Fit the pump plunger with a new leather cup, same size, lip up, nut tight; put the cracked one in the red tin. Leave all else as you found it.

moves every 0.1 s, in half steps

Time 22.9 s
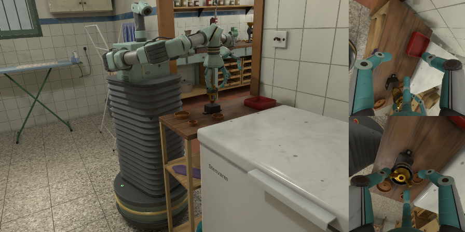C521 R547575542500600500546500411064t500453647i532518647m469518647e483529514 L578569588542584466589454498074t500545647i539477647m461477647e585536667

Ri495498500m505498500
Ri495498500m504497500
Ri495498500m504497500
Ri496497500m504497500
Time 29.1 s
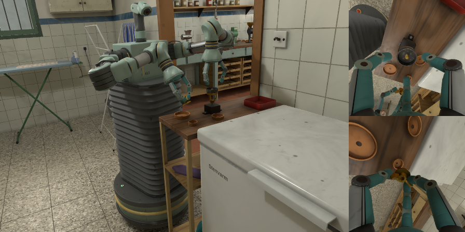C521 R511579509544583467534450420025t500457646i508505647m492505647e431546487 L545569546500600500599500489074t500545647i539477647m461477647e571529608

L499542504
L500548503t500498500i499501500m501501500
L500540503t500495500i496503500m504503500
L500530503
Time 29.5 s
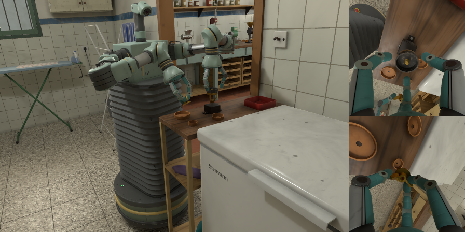C521 R511579509544583467534450420025t500457646i508505647m492505647e431546487 L545577546500600500599500489071t500543647i538478647m462478647e572534608

L500516503t500495500i496503500m505503500
Lt500495500i496502500m505503500
Lt500495500i495502500m505503500
Lt500495500i495502500m505503500
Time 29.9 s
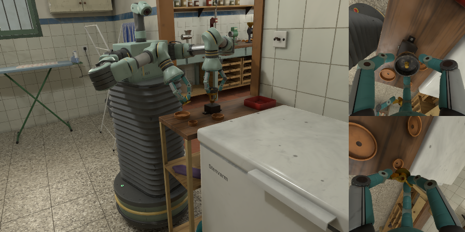C521 R511579509544583467534450420025t500457646i508505647m492505647e431546487 L545579546500600500599500489061t500538647i534481647m467481647e572536609

Lt500495500i495503500m505503500
Lt500498500i496503500m501500500
Lt500497499i496503499m505503498
Lt500493498i491505497m510506497
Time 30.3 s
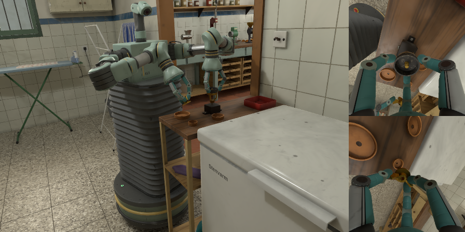C521 R511579509544583467534450420025t500457646i508505647m492505647e431546487 L545579546500600500599500489054t500535647i531482647m470483647e572536609

L499492502t500490497i487507495m514508495
L498482503t500490497
Rt500507499i484496491m516495491 L498466503
L499454504
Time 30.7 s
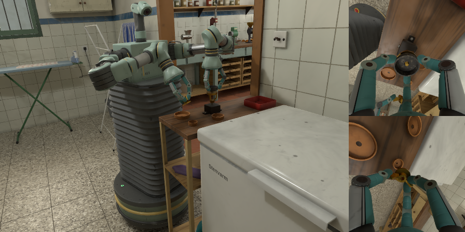C521 R511579509544583467534450420025t500457646i508505647m492505647e431546487 L545576546500600500599500489051t500534646i529483646m471484646e572534608

L513452506492500497500
Ri486496492m515495491 L531456512486498492500
L559470519476496486500
L583484524468494480500
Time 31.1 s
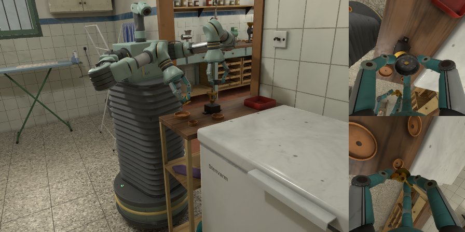C521 R510579509544583467534450420025t500457646i508505647m492505647e431546487 L549570547504600494599495490051t500534646i529483646m471484646e574530613

Ri484496491 L605502529464494474500
L618514532465494473500e544548596
L628524532475494477500
L631530531485494483500
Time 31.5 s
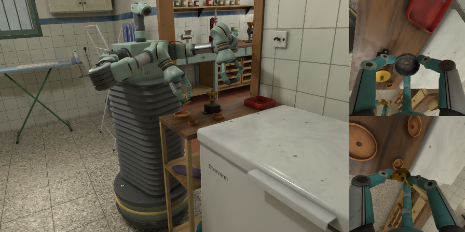C521 R511579509544583467534450420025t500457646i508506647m492505647e431546487 L569572550518595475598480496051t500534646i529483646m471484646e581536628

L633538531496492489500
L633542528503492492500
L629548527507492495500i490507497m512507496
L624548526505492497500
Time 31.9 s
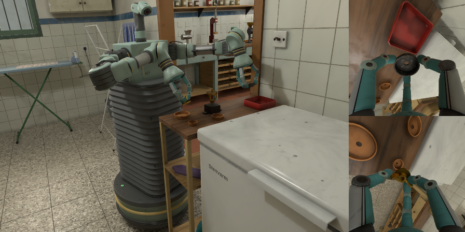C521 R511579509544583467534450420025t500457646i508506646m492505647e431546487 L592579555524594475597475500051t500534646i529483646m471484646e584541637

L608548524502492497500
L590546522499494494500
L562536515498496493500
L539526512495498493500
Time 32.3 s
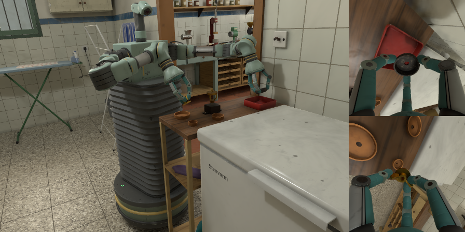C521 R511579510544583467534450420025t500457646i508506646m492505647e431546487 L609588559528593477596472504051t500534646i529483646m471484646e585546641

L518512506
L508506503497498498500
hold
hold
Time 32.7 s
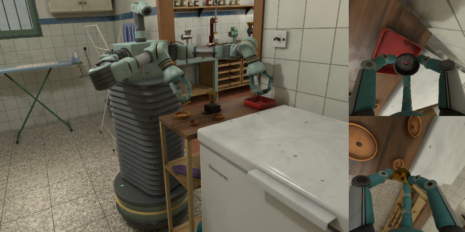C521 R511579510544583467534450420025t500457646i508506646m492505647e431546487 L611589559529593476596471505051t500534646i529483646m471484646e585548642

L497496500
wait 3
L496496499
hold
Rt500506499i485496492m516496492
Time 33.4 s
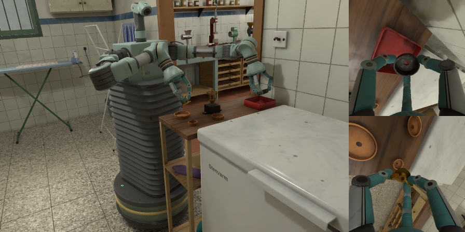C521 R511579510544583467534450420025t500457646i508506647m492505647e431546487 L611589559529592476596471505051t500534646i529483646m471484646e585547642

hold
hold
Rm516495491 L497506498510500510500m511508496
L495518493518502522500
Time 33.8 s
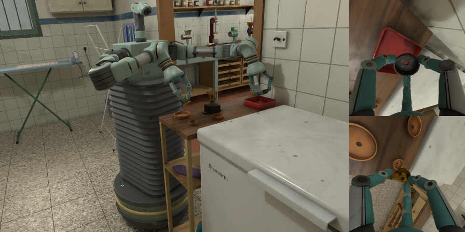C521 R511579510544583467534450420025t500457646i508506647m492506647e431546487 L611590559527594478596474504051t500534646i529483646m471484646e585547641

L494526488526502531500
R497498500 L494528488530502533500
Rm516496491 L495528491530502533500
L497528495526500531500
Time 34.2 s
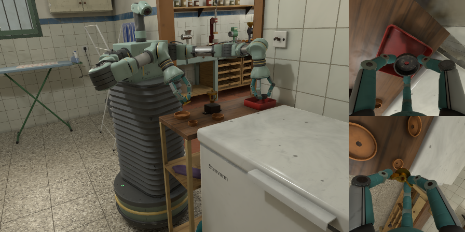C521 R511579509544583467534450420025t500457646i508506647m492506647e431546487 L610595557510599492600490500051t500534646i529483646m471484646e582544628

L498532499518500522500
L499536502
L498536503
L498534503t500493498i492505498m508506498
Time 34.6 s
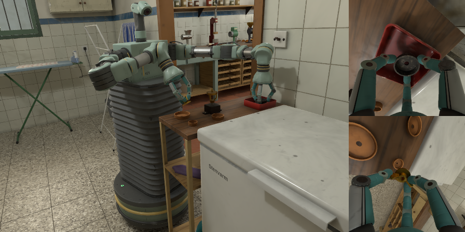C521 R511579509544583467534450420025t500457646i508506647m492506647e431546487 L609602557500600500600500500051t500534646i529483646m471484646e579545621

L498524503t500497499i497502499m503502499
Lt500501500i501500500m499500500
L499504502t500502500i502499500m498499500
Lt500503500i503498500m497498500
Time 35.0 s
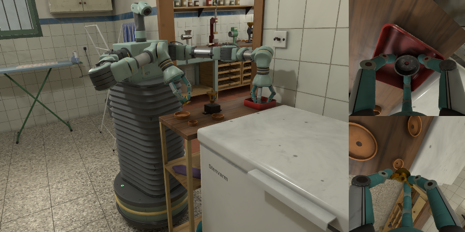C521 R511579509544583467534450420025t500457646i508506647m492506647e431546487 L610604557500600500600500500056t500536646i531482646m469483647e579547621

Lt500503500
hold
Lm499499500
Lm499499500
hold
L498498503i501500500m499499500
L496498505
hold
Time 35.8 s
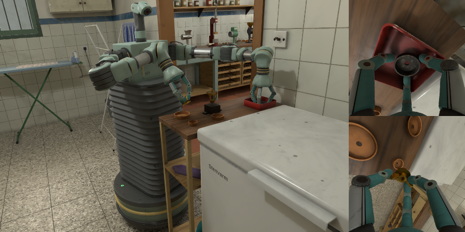C521 R511579509544583467534450420025t500457646i508506647m492506647e431546487 L609605557500600500600500500061t500538646i534481646m466481647e579547621

hold
hold
L499482502
L499468502
L499450502
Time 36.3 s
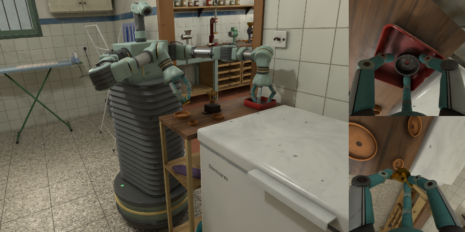C521 R511579509544583467534450420025t500457646i508506647m492506647e431546487 L609604557500600500600500500061t500538646i534481646m466481647e579546621

L496444502500502500500t500505500i504497500m496498500
L488448499497508498500t500507500i505497500m495497500
L478458493494516495500
L464468484490526490500i503498500
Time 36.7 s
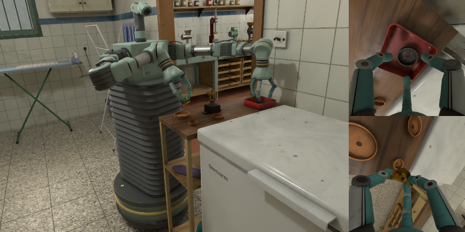C521 R511579509544583467534450420025t500457646i508506647m492506647e431546487 L608595556501600499600499496071t500544646i538479646m462479647e579541622

L453470479487534484500
L445474472483538479500
L441478471483540476500
L438484472483540476500e508520516
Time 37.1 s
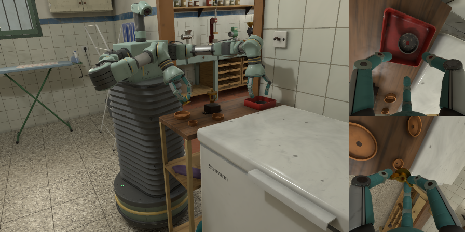C521 R511579509544583467534450420025t500457646i508506647m492506647e431546487 L600591552511599489596487476074t500545646i539478646m462478646e581541627

L437486471485540478500
L436488468486542479500
L435488466488542480500
L433490465490544480500
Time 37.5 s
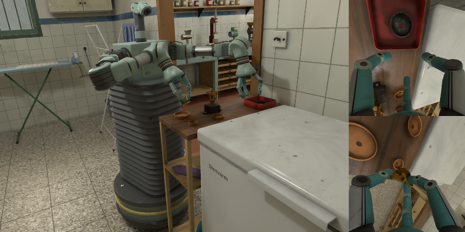C521 R511579509544583467534450420025t500457646i508506647m492506647e431546487 L591589547519596479587474458074t500545646i539478646m462478646e582544629

L430494463494544482500
L428496462500546487500
L427496460505546491500
L430496460511546496500
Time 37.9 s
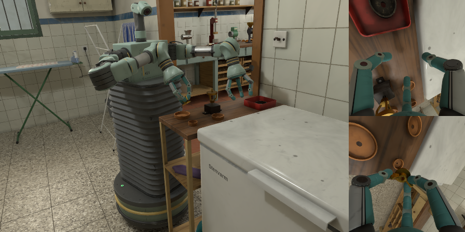C521 R511579509544583467534450420025t500457646i508506647m492506647e431546487 L578588539521593470568464436074t500545646i539478646m462478646e580543625

L430498460515546497500
L434500461520544500500
L434502464522544505500
L439502465523542506500
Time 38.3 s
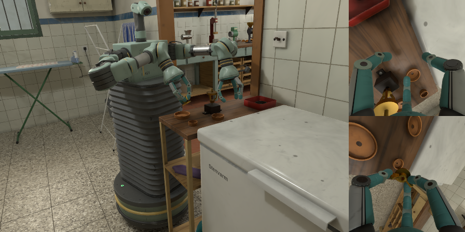C521 R510579509544583467534450420025t500457646i508506647m492506647e431546487 L567588532514596476548472417074t500545646i539478646m462478646e576540614

L440504466525542507500
L442506467527540508500
L445510467525538510500
L448512469524536509500
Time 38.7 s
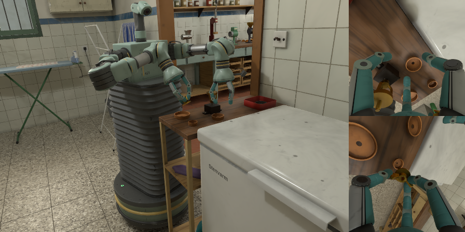C521 R510579509544583467534450420025t500457646i508506647m492506647e431546487 L558590527506599487530485406074t500545646i539478646m462478646e568536602

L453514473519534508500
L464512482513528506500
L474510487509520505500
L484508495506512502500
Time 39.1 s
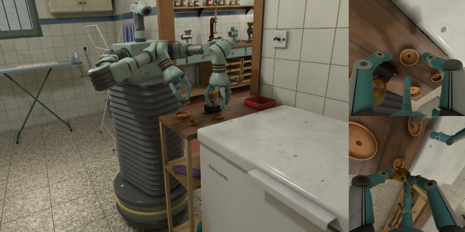C521 R510579509544583467534450420025t500457646i508506647m492506647e431546487 L550592523501600497512497401074t500545646i539478646m462478646e561535594

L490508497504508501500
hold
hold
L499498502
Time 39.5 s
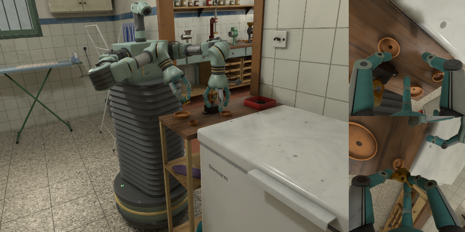C521 R510579509544583467534450420025t500457646i508506647m492506647e431546487 L548594522500600500507500400074t500545646i539478646m462478646e559536592

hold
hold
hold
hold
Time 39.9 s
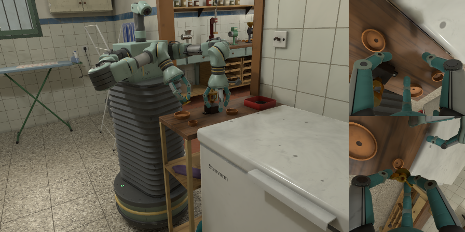C521 R510579509544583467534450420025t500457646i508506647m492506647e431546487 L548594521500600500507500400074t500545646i539478646m462478646e558536591

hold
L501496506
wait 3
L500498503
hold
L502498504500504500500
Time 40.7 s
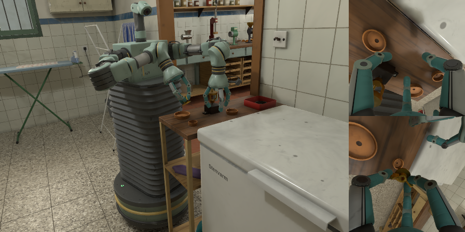C521 R510579509544583467534450420025t500457646i508506647m492506647e431546487 L549594522500600500507500400074t500545646i539478646m462478646e559536592

L505496507500508500500
L516494505500518500500
L532492502500528500500
L547490496500536500500
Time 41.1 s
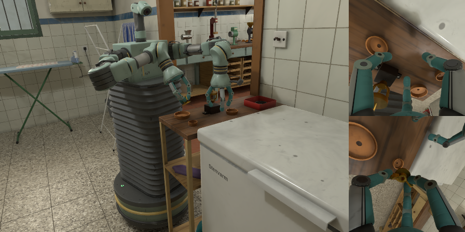C521 R510579509544583467534450420025t500457646i508506647m492506647e431546487 L551594522500600500499500400074t500545646i539478646m462478646e559535592

L559490490498540499500
L561492490497544500500
L560494491498544499500
L550494504500546500500
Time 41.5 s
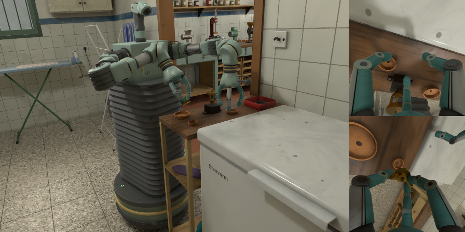C521 R510579509544583467534450420025t500457646i508506647m492506647e431546487 L562593519500600500471500404074t500545646i539478646m462478646e557534591

L538494520500544500500
L525496540500546500500
L514500557498544499500
L506504566498544499500
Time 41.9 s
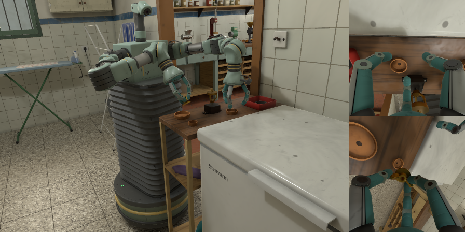C521 R510579509544583467534450420025t500457646i508506647m492506647e431546487 L567592525500600500447500415074t500545646i539478646m462478646e561532595

L502508568500542500500e548506558
L500510558500538500500e539512548
L501512544502532501500
L502520527500524500500
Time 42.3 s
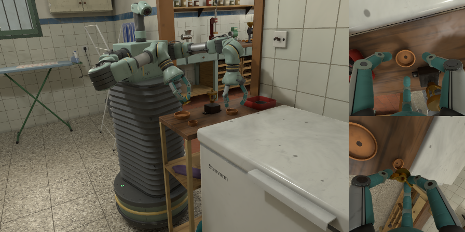C521 R510579509544583467534450420025t500457646i508506647m492506647e431546487 L567594534500600500432500427074t500545646i539478646m462478646e569533605

L503532515500516500500
L501544508500510500500
L501548506
L500542503t500495500i496502500m504502500
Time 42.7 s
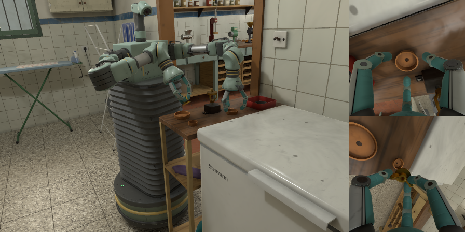C521 R510579509544583467534450420025t500457646i508506647m492506647e431546487 L567602535500600500426500433074t500545646i539478646m462478646e571537606

L500532503
L499518502t500495500i496502500m504502500
L498508503t500495500i496502500m504502500
Lt500495500i496502500m504502500
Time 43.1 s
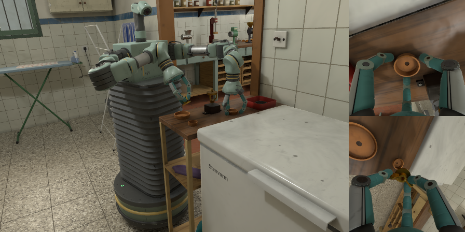C521 R510579509544583467534450420025t500457646i508506647m492506647e431546487 L567606535500600500426500433063t500539646i535480646m466480647e571540606

Lt500495500i496502500m504502500
Lt500495500i496502500m504503500
Lt500495500i496503500m504503500
Lt500501500i496503500m500501500
Lt500498499i498501499m503502499
L500490503t500494498i494504498m508505497
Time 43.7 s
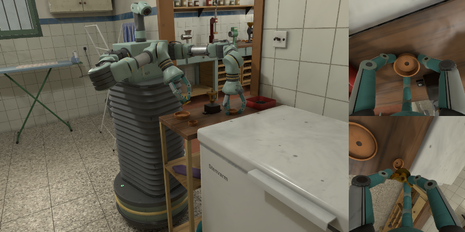C521 R510579509544583467534450420025t500457646i508506647m492506647e431546487 L567606535500600500426500433055t500536647i530482647m469482647e571540606

L500476503t500489497i490506497m513507496
L499456504500494500500t500489497i488507496m513507496
L496440505500486500500
L492420507500476500500
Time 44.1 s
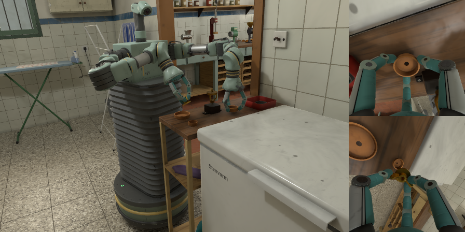C521 R510579509544583467534450420025t500457646i508506647m492506647e431546487 L567600535500600500428500431052t500533646i530483646m471483646e571536606

L485398509500466500500
L476380514500458500500
L462372519500454500500
L446382526500454500500
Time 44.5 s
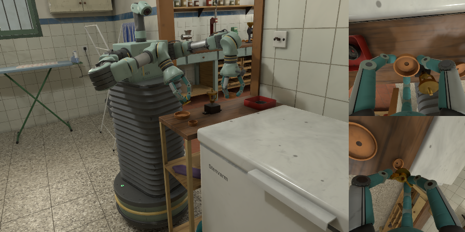C521 R510579509544583467534450420025t500457646i508506647m492506647e431546487 L564582537500600500445500417051t500533646i530483646m471483646e570525608

L429402536500456500500
L418434540500458500500e500474516
L417470541500462500500
L430500534502470501500
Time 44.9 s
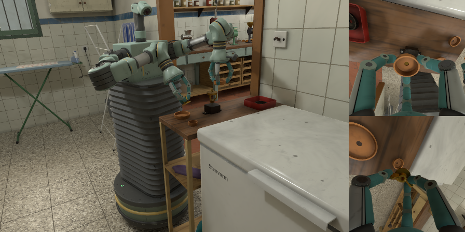C521 R510579509544583467534450420025t500457646i508506647m492506647e431546487 L552569543501600499467500406051t500533646i530483646m471483646e570518611

L450516524500478503500
L472516516
L488508509499494502500
L496502505500498500500
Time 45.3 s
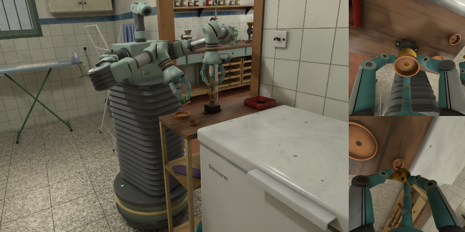C521 R510579509544583467534450420025t500457646i508506647m492506647e431546487 L545572546500600500477500403051t500533646i530483646m471483646e571521611

hold
hold
hold
L499508502i488506497m511508497
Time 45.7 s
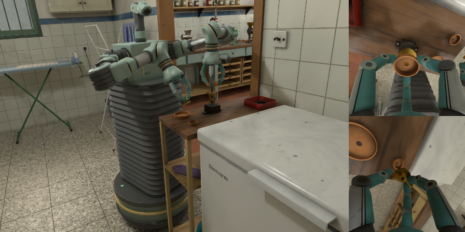C521 R510579509544583467534450420025t500457646i508506647m492506647e431546487 L545572546500600500477500403051t500533646i530483646m471483646e571521611

L497516500
L497522500
L499522502
L498522503
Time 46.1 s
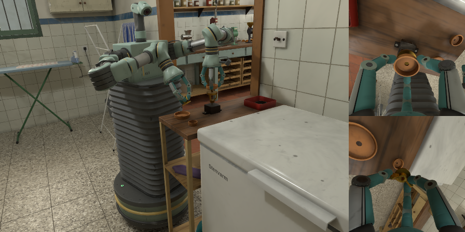C521 R510579509544583467534450420025t500457646i508506647m492506647e431546487 L545576545500600500477500403051t500533646i529483646m470484646e571523611

L499524504
L499520504
L500514503
L500508503
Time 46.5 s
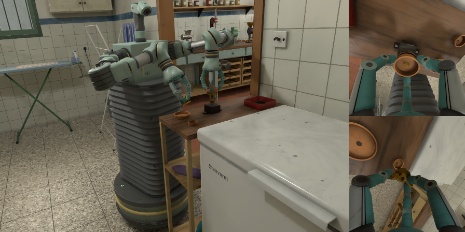C521 R510579509544583467534450420025t500457646i508506647m492506647e431546487 L545579545500600500477500403051t500533646i529483646m470484646e572526611

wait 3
Lt500495499i494503498m506503498
Lt500499500i499500500m500500501
Lt500502500i501499500m499499500
Lt500503500i502499500m498499500
Lt500504500i503498500m497498500
Lt500505500i505498500m496497500
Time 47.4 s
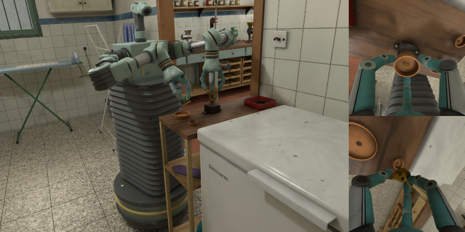C521 R510579509544583467534450420025t500457646i508506647m492506647e431546487 L545580545500600500477500403057t500536646i531481646m468482647e572526611

hold
Lt500503500
hold
hold
L499486502
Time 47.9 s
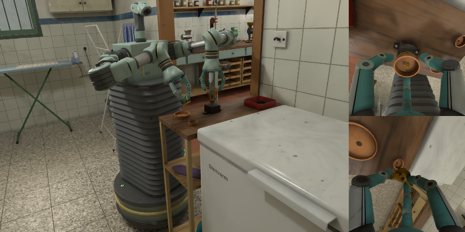C521 R510579509544583467534450420025t500457646i508506647m492506647e431546487 L545580545500600500477500403065t500540646i535480646m465480647e572526611

L499468502
R507494511502500504500 L506454512498500496500
R521488525507500508500 L521450529495500491500
R545476543512500517500 L544460555488500483500t500509500i508496500m493496499
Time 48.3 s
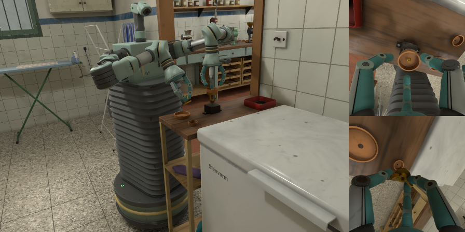C521 R512579511542585469535453419025t500457646i508506647m492506647e433545488 L547573547503600498477499403066t500541646i535480646m465480647e572522612

R571464566519500525500 L568476579483500476500t500513500i512493500m489493499
R590452583522500533500e639424546 L583496596479500471500t500512500m490494500e550504618
R599448594526500535500 L589510603479500471500m493496500
R601450595527500537500 L589518603479500471500
